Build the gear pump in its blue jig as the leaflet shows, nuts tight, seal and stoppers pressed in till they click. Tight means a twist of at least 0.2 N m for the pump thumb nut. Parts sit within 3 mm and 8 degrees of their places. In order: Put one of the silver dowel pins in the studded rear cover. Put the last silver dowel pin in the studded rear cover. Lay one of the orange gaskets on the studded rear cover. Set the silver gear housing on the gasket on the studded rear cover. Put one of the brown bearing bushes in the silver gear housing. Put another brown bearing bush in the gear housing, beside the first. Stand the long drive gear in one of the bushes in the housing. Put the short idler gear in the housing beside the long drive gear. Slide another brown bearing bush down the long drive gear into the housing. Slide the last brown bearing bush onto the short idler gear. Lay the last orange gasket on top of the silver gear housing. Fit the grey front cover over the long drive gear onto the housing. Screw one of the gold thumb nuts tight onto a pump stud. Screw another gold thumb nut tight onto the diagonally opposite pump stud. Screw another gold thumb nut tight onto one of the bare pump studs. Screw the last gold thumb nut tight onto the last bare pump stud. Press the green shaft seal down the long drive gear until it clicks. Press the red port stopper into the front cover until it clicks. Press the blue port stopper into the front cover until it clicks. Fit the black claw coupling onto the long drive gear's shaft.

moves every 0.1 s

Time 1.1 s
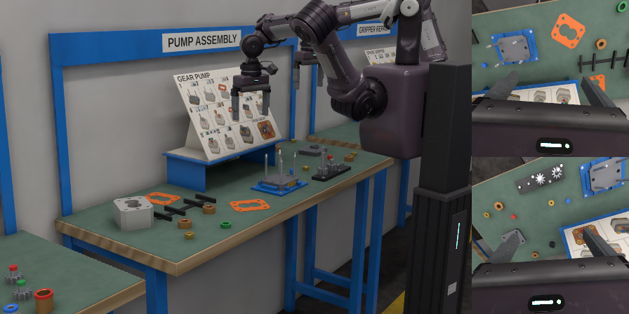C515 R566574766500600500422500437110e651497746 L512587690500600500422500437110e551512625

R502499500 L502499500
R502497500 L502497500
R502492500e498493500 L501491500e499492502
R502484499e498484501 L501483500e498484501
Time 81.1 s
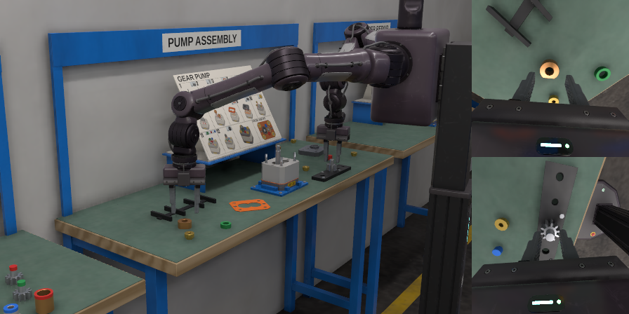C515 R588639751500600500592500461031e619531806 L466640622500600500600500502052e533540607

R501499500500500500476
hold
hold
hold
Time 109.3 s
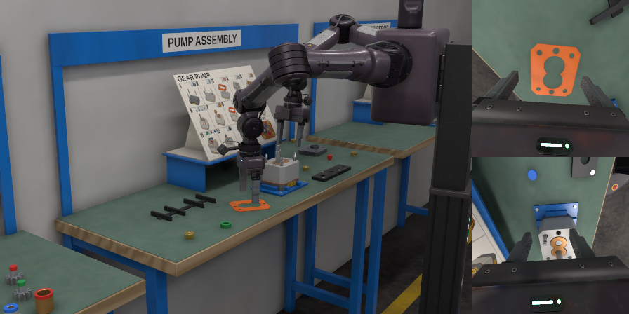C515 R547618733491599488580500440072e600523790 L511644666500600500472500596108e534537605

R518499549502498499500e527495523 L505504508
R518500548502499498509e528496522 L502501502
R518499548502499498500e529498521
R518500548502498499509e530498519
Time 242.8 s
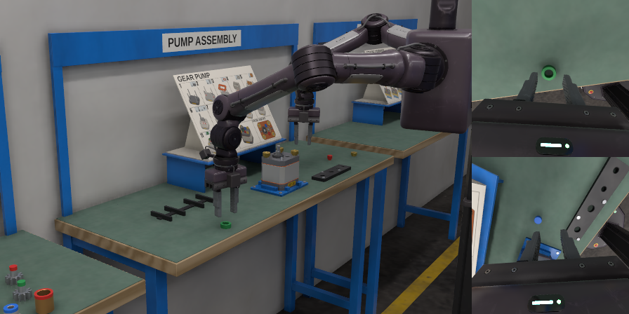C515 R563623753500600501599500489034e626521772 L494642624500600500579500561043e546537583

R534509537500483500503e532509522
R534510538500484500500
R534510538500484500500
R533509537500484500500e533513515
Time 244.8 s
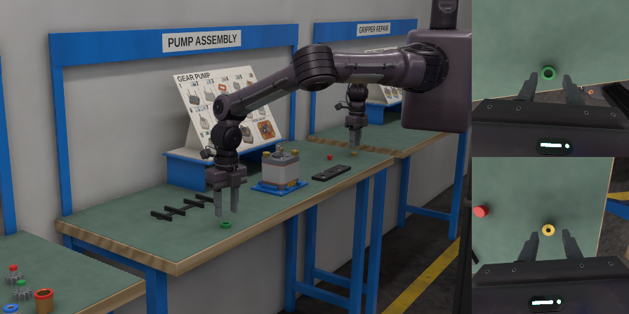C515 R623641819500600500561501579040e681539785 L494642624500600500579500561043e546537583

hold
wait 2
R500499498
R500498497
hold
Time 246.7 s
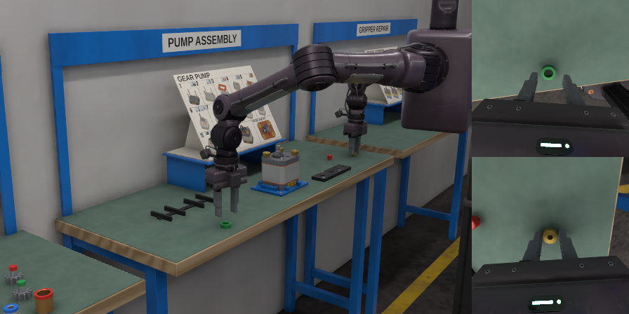C515 R623649818500600500568500573025e678541786 L494642624500600500579500561043e546537583

hold
hold
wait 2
R499489495500496500500
R496479489500492500500
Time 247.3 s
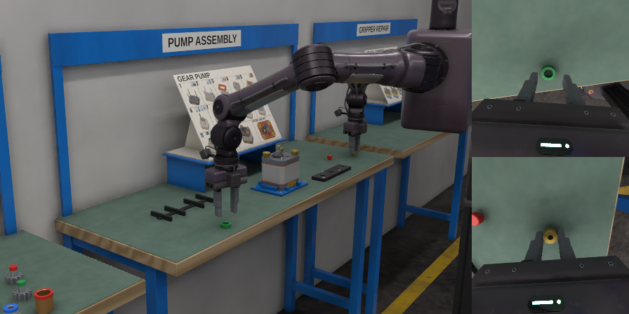C515 R622646817500600500565500576025e679540786 L494642624500600500579500561043e546537583

R490475476501485500500
R484477463500478500500
R481479456500474500500
R480481454500474500500
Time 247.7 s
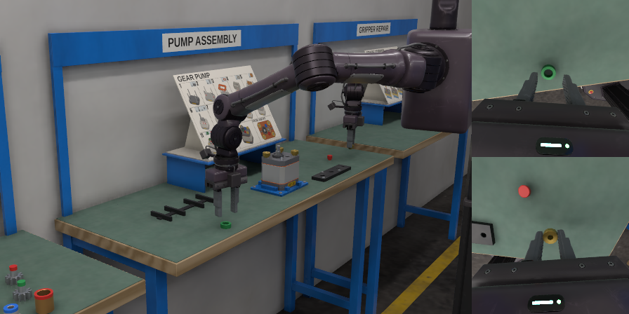C515 R614636801500600501536499593025e681538785 L494642624500600500579500561043e546537583

R480481453500474500500
R480481453499474500500
R480482454499474500500
R479482454500473500500
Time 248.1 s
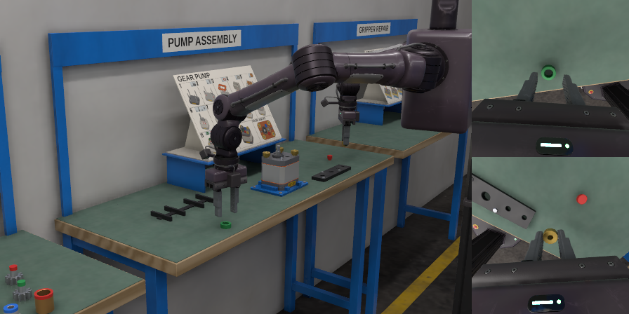C515 R605629781500600501497499600025e676536786 L494642624500600500579500561043e546537583

R480482454500473500500
R480481454500474499500e468486500
R480481454499474500500e462483496
R479482454500474500500e459478493
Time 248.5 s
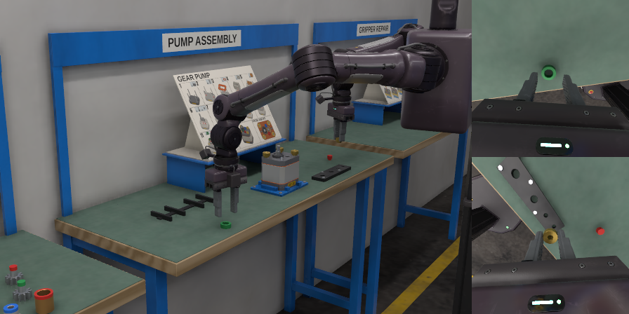C515 R595621762500600501458499591025e663531786 L494642624500600500579500561043e546537583

R476483455500474500500e456478490
R473484457499474500500e454482486
R469486460499474500500e453480481
R466488462500474500500e452478476
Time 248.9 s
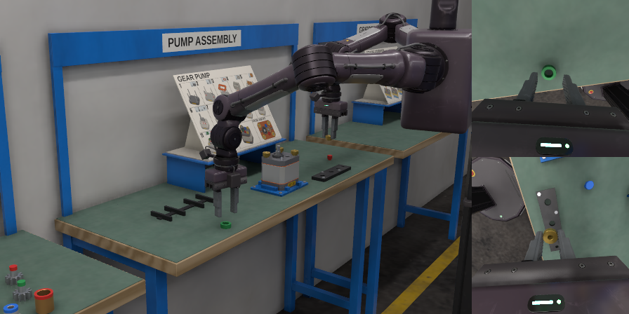C515 R582614743500600501426500567025e644521780 L494642624500600500579500561043e546537583

R465488463500474500500e454482473
R464488462499474500500e458487472
R464490463499474501500
R465493463500474501500
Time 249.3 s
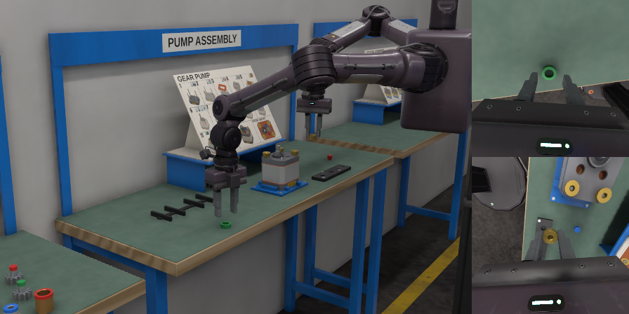C515 R565610727500600500405500532025e625515768 L494642624500600500579500561043e546537583

R465495463500474500500
R464497463500474500500
R464499463500474501500
R466501463500474501500
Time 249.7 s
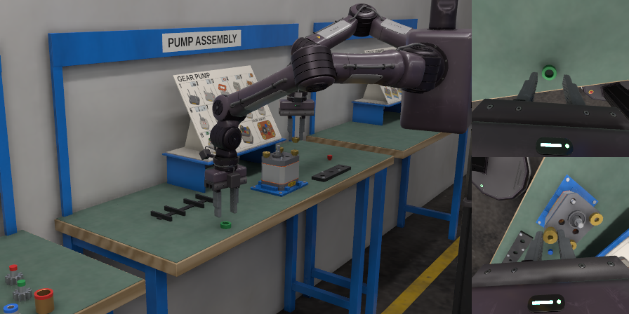C515 R548609711500600501400500493025e609513751 L494642624500600500579500561043e546537583

R470505468500476501500
R476511475499480501500
R486515485499485500500
R495516494500489500500
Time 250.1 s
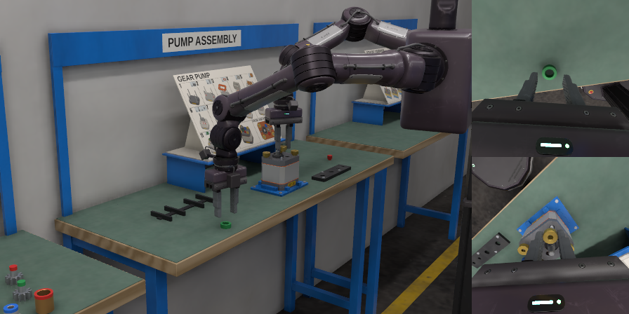C515 R539615701501600500406501465025e600516737 L494642624500600500579500561043e546537583

R500510499500494501500
hold
R502499501
hold
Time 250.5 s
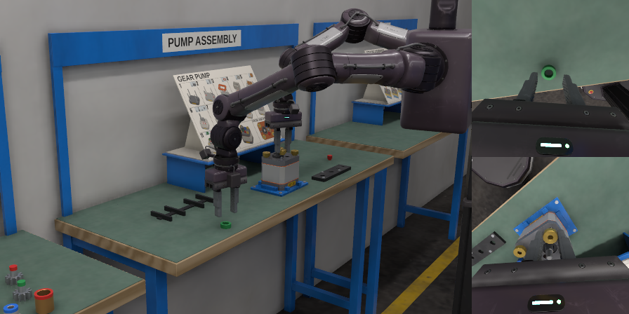C515 R538617701500600500407500462025e600518736 L494642624500600500579500561043e546536583

hold
hold
hold
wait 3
R503499502
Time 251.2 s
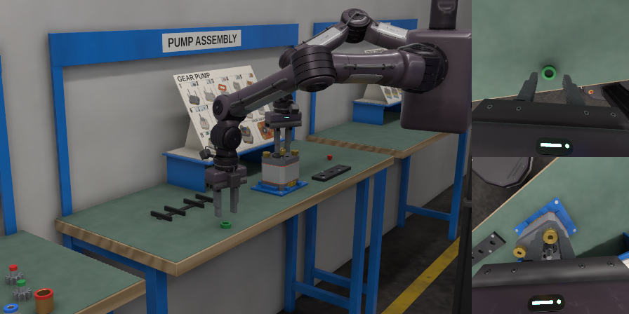C515 R538617701500600500407500462025e600518736 L494642624500600500579500561043e546537583

hold
hold
hold
R500503500
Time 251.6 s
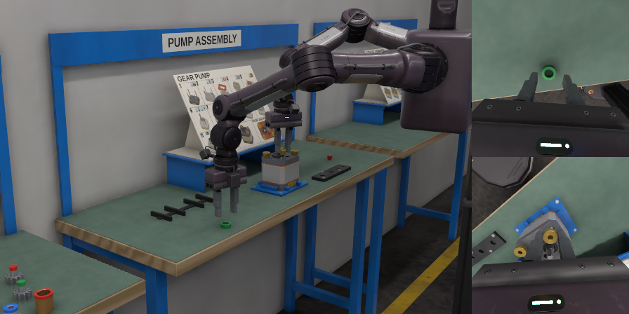C515 R539617701500600500407500462025e600518736 L494642624500600500579500561043e546537583

R499507501
R500508501
R501507501
R502504500499500500500
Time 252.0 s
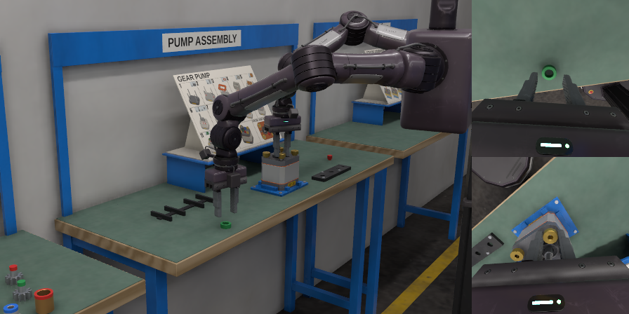C515 R538620701500600500407500462025e599520736 L494642624500600500579500561043e546537583

hold
hold
R501500500500523500500
R501500500500547500500
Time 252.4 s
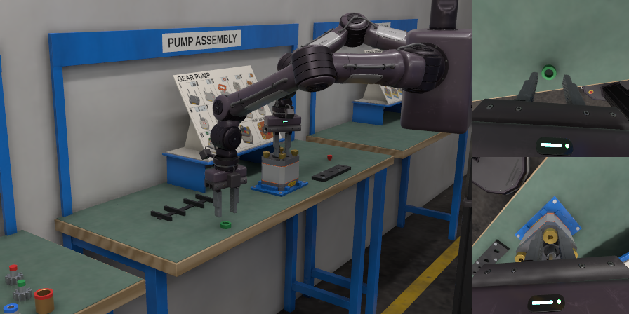C515 R538620701500600500401500485025e599521736 L494642624500600500579500561043e546537583

R501500500499555500500
R501500501499556500500
R501500501500556500500e498511501
R501500501500556500500e499506500
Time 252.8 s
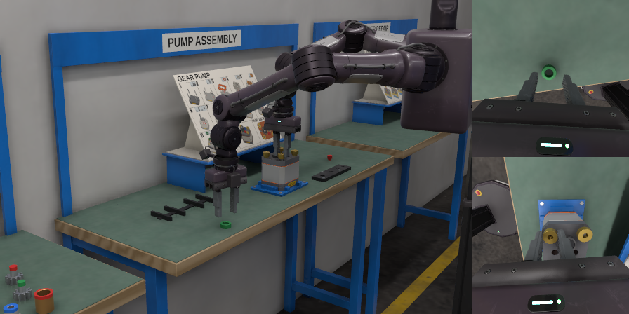C515 R538620701500600500423500564025e598527739 L494642624500600500579500561043e546537583

R501500501500556500500e499504499
R501500501500556500500e499503498
R502500501500556500500e499502498
R502500501500555500500e499500497
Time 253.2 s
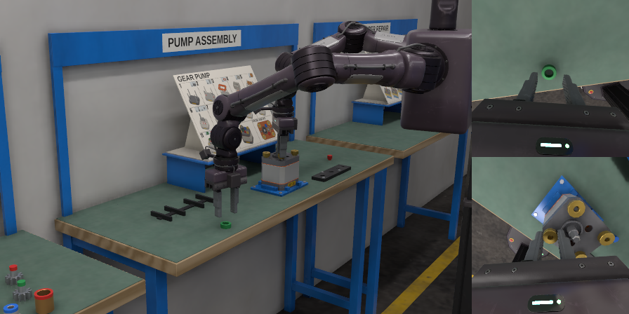C515 R538620701500600500497500600025e598527740 L494642624500600500579500561043e546537583

R502500501500555500500e499502498
R502500501500556500500e498503497
R502500501500556500500e498501496
R502500501500555500500e498502496
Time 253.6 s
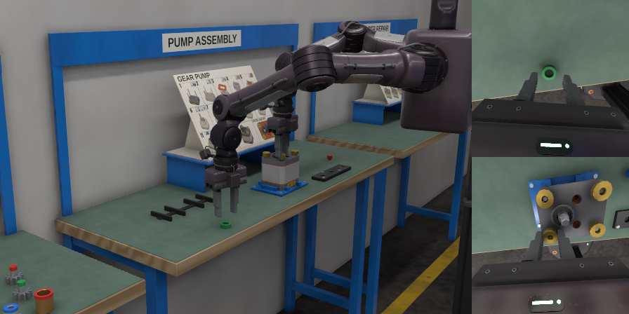C515 R538620701500600500572500569025e598527740 L494642624500600500579500561043e546536583

R502500501500555500500e499503498
R502500501499556500500e499499497
R502500500500556500500e498502496
R502500500500556500500e498502496
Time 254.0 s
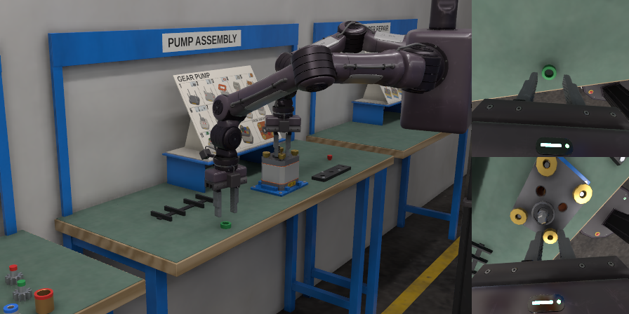C515 R538620701500600500600500492025e598527740 L494642624500600500579500561043e546537583

R502500500500555500500e499501497
R502500500500555500500e498503496
R502500500500556500500e499501497
R502500500499556500500e498501496
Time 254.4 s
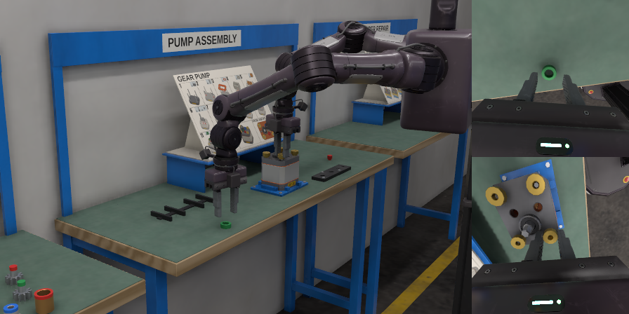C515 R538620701500600500560500420025e598527739 L494642624500600500579500561043e546537583

R502500500499555500500e498503497
R502500500500555500500e498504497
R502500500499556500500
R502500500499552500510e498511500
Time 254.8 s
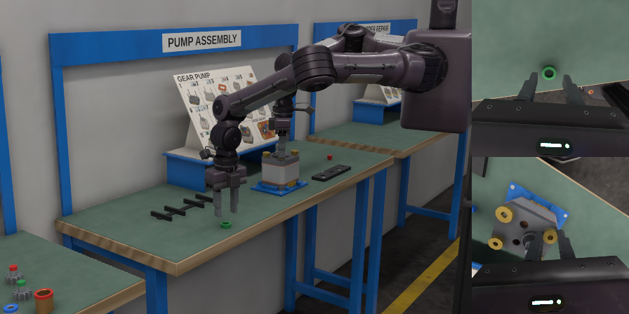C515 R538621701500600500481500402025e598529740 L494642624500600500579500561043e546536583

R502500500500532500506
R502500500500511500500
R502500500499502500500
R501500501499496500500
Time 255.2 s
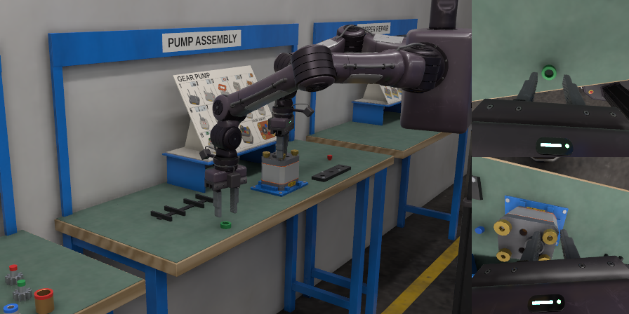C515 R538621701500600500464500407031e598530740 L494642624500600500579500561043e546536583

R501499501500475500500
R502498501500454500500
R502498500500444501500e499486491
R502498500500442501500
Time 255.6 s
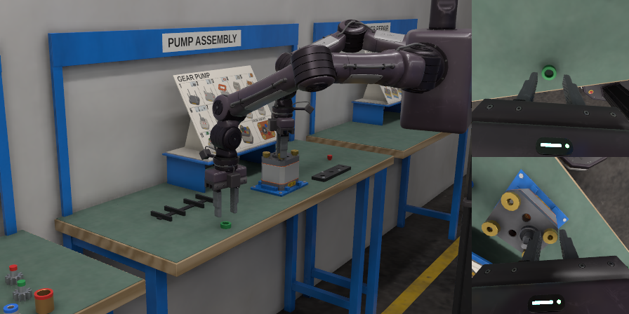C515 R538621701500600500531500405031e598526739 L494642624500600500579500561043e546536583

R502498500500441500500
R501499501500441500500e500485488
R501500501500442501500
R502499501500442501500
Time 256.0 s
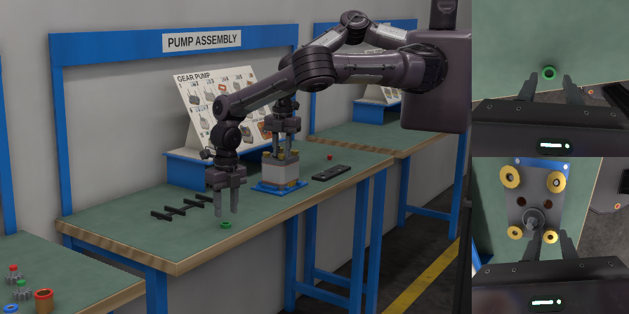C515 R538621701500600500593500464031e599519735 L494642624500600500579500561043e546537583

R502499501500442501500
R502499501500442500500
R502499500500442500500e499497493
R501499500500442501500e498503498
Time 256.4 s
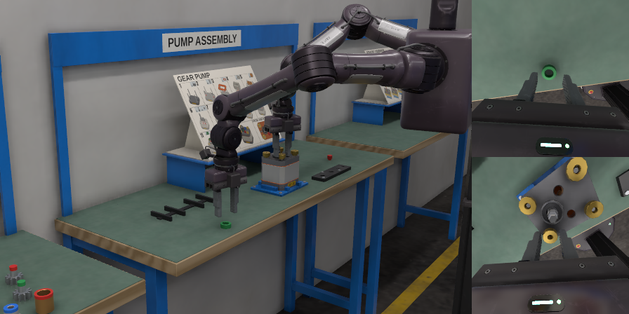C515 R538620701500600500587500550031e600514732 L494642624500600500579500561043e546537583

R501499500500442501500e498504499
R502499501500442500500e498503498
R502499501500442500500e498502497
R502500501500441501500e499501497
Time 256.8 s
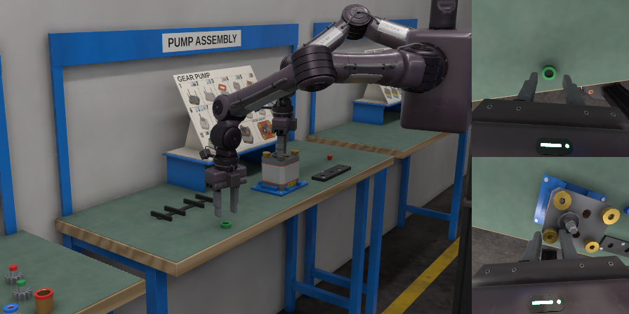C515 R538620701500600500517500599031e599515733 L494642624500600500579500561043e546536583

R502499500500441501500e499501497
R502499500500442500500e498504498
R501499500500442500500e498504498
R502500501500442500500e498504498
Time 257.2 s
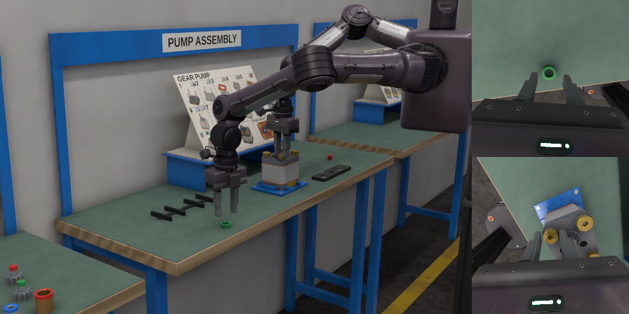C515 R538620701500600500434500575031e599515732 L494642624500600500579500561043e546537583

R502499501500442501500e499501498
R502499500500442501500e498503498
R502499501500441500500e498503497
R501499501500441500500
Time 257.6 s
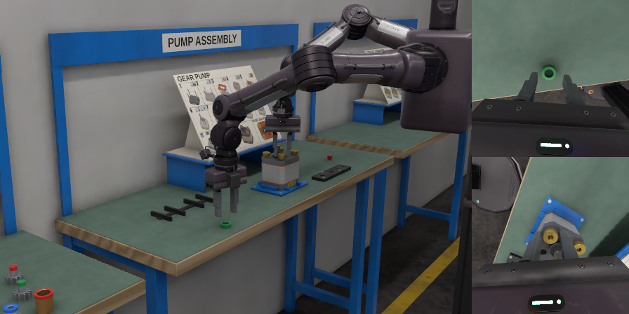C515 R538620702500600500400500496031e600515733 L494642624500600500579500561043e546537583

R501499501500442500500e500492488
R502499500500446500470
R502499500500466500500
hold
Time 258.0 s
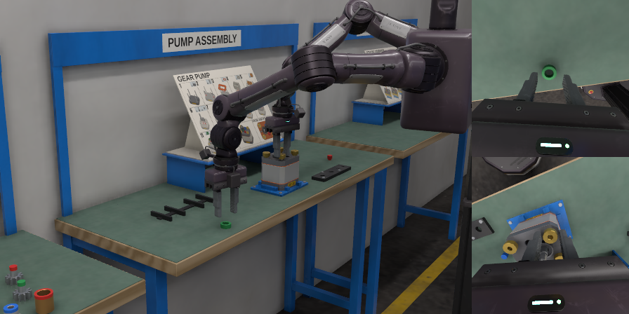C515 R538620701500600500421500438031e600510728 L494642624500600500579500561043e546537583

hold
R502500501500500500500
hold
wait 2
R501500501500525501500
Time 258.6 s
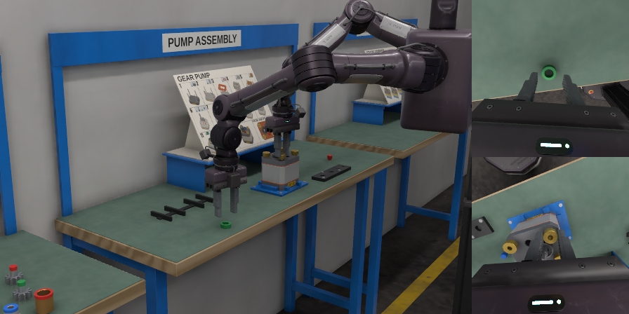C515 R538620701500600500422500438025e600510728 L494642624500600500579500561043e546537583

R501500501500549500500
R501500501499558500500
R501500501499559500500
R501500501499559500500
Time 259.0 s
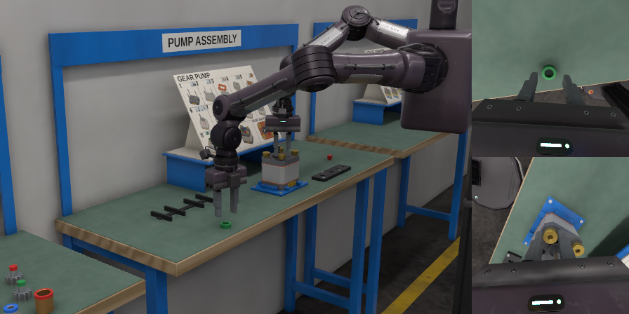C515 R538620701500600499401500514025e599516734 L494642624500600500579500561043e546537583

R501500501500558500500
R502500501500558500500
R502500500499559500500
R502500500499559500500
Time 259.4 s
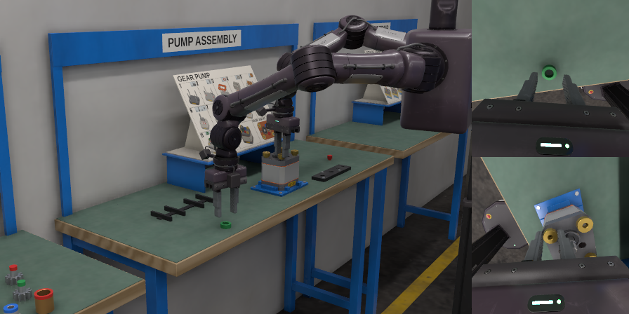C515 R538620701499600499448500586025e599524739 L494642624500600500579500561043e546537583

R502500500499558500500
R502500500499558500500e498508499
R502500500499558500500e499502498
R502500500499558500500e499502498
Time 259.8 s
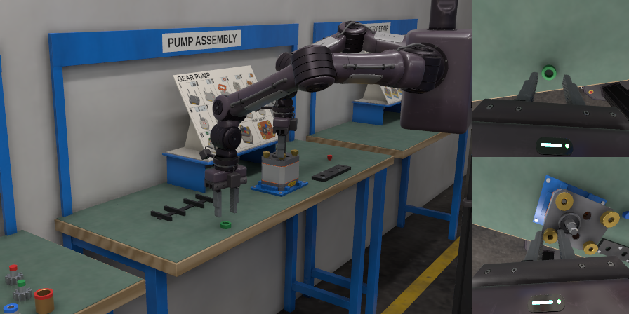C515 R538620702499600500533500594025e599527740 L494642624500600500579500561043e546537583

R502500500499558500500e499502498
R502500500499558500500e499500497
R502500500499559500500e499500497
R502500500499559500500e499502498
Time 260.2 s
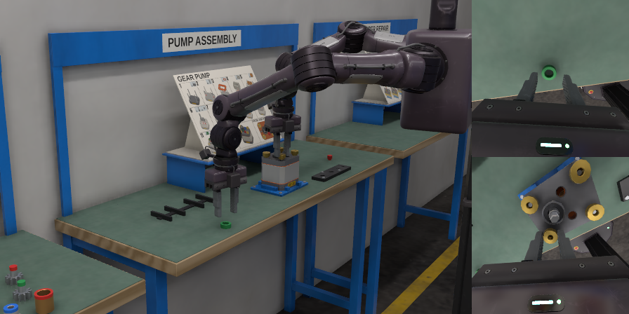C515 R538620702499600501594501534025e598527740 L494642624500600500579500561043e546537583

R501500500499558501500e499502498
R501500500499558501500e499502498
R501500500499558501500e498503497
R501500500500558500500e499501497
